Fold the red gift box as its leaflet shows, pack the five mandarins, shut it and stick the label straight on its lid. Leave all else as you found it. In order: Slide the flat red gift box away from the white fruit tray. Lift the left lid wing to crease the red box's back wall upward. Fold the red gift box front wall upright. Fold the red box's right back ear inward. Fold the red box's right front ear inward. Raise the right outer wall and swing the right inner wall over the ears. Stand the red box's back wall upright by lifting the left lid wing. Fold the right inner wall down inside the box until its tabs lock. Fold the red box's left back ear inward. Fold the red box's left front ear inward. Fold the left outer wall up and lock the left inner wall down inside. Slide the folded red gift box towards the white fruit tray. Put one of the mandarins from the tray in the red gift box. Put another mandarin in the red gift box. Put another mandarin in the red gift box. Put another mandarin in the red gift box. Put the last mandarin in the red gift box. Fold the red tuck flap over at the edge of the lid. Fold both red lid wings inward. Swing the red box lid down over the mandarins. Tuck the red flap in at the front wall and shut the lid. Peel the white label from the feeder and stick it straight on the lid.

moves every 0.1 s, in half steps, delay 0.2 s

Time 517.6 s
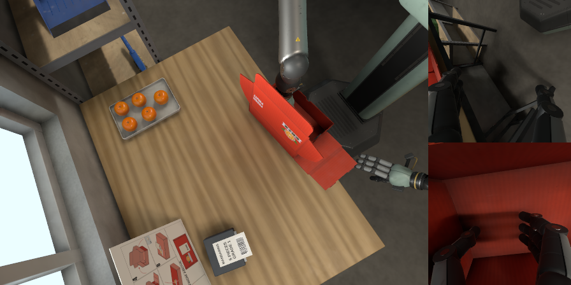C573 R539727345501600498558498418069t500456645i523542646m500543647r477543647e537620412 L623746290439571535561571465126t500576645i523426647m500426647r477427646e706629257

Ri500494501r500500499 L481438496495524493500t500498501i500501500m500501500r500501500
Rr500500499 L485434494493526492500t500489503i500505501m500505501r500505501
Rr500499500 L481432496493530492500t500477505i500511503m500512503r500511503
Rr500500501 L476432503493532492500t500464503i500518504m500518504r500517503
Ri500495501m500503501 L472434505493532492500t500469501i500516503m500516503r500514502
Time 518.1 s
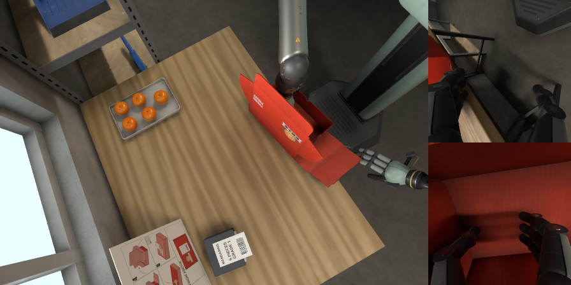C573 R539727345501600499558498418070t500456645i523542646m500544646r477543646e537620412 L618732290451576543556565449117t500567647i523433647m500433647r477435648e708624258

L469438510493528492500t500484499i500509501m500508501r500506500
L463442514492524493500t500488497i500507499m500507499r500505499
Rt500503500 L456446517492518493500t500490497i500507499m500507499r500505499
L452452517492508493500t500488495i500509498m500509498r500508498
L448456519492504493500t500489494i500510497m500510497r500508497
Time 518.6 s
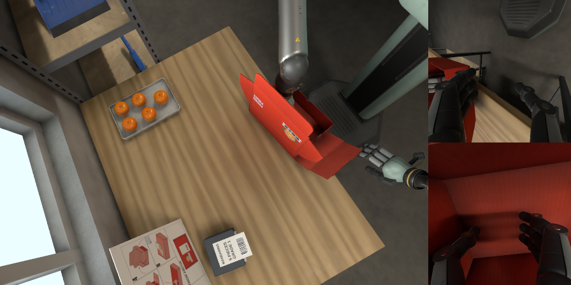C573 R539727345501600498558498418070t500456645i523542647m500544647r477543647e537620412 L611715292467582547545557431067t500535648i523451650m500451650r477454650e699623254

Ri500496500 L447460521492500493500t500514498i500502497m500502497r500500497
Rm500502500 L442464523492498493500t500516500i500501498m500501498r500499497
L440468522492496493500t500519501i500495499m500495499r500492498
L439474523491494495500t500515500i500493500m500493500r500489499e425488490
Ri500496501 L439478523491492495500i500492500m500493500r500487499
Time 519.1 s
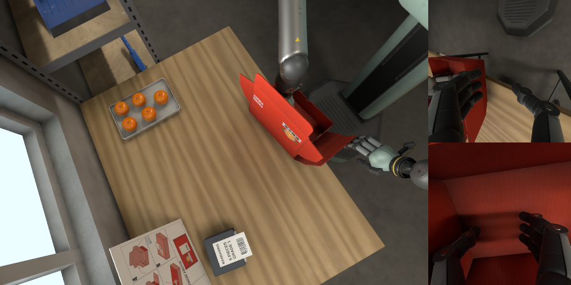C573 R539727345501600498558498418070t500456645i523542646m500544647r477543647e537620412 L597705297473587541547549427061t500538645i523459647m500459647r477461646e683622251

L439480523492492493500t500502500i500500501m500501500r500495500
Rm500501501 L439482523494492494500t500502500i500499500m500499500r500496500
L442490525495492497500t500498500r500502501
Rt500502501i500497501 L446496527495492497500t500495500i500502500m500501500r500505501
L450508532495494497500t500489500i500505500m500505500r500508501
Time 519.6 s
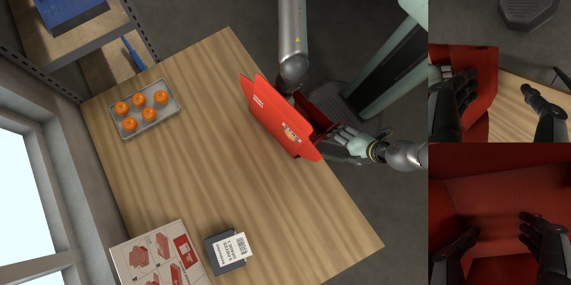C573 R539727345501600498558498418070t500456645i523542646m500544646r477543646e537620412 L580699302475591534554542427075t500548645i523454647m500454647r477452645e663619252

L456518537495496497500t500481498i500509499m500509499r500510500
L465530538494498494500t500480497i500510499m500510499r500511499
Rm500501501 L472540535494500494500t500504500i500499500m500499500r500499500
Rt500502500 L481540526t500511501i500495501m500496501
Rm500500501 L489530517497500498500i500493501m500493501
